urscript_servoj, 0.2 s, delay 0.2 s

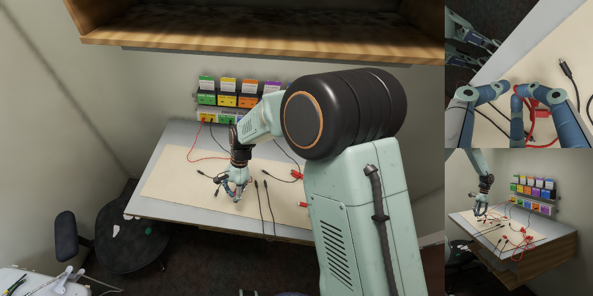R joints -25 37 104 8 51 5, 364 219 904, -32 2 -95, 92 24 -30, 10, tips 0 -23 147, 8 1 143, -8 1 143. Torso joints 306. Base. Head 8 50. Camera 46 221 1555, 64 9 -77, 14 -99 0
servoj([-0.4387, 0.6470, 1.8085, 0.1437, 0.8877, 0.0913])
rq_move(238)
set_thumb([0.000, -0.023, 0.147])
set_index([0.008, 0.001, 0.143])
set_middle([-0.008, 0.001, 0.143])
set_torso([0.306])
set_base([0.000, 0.000, 0.0000])
set_head([0.1411, 0.8714])

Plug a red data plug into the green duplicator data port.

servoj([-0.5092, 0.6889, 1.7369, -0.0112, 0.9916, -0.0150])
rq_move(255)
set_thumb([0.000, -0.023, 0.146])
set_index([-0.001, 0.000, 0.138])
set_middle([0.001, -0.001, 0.138])
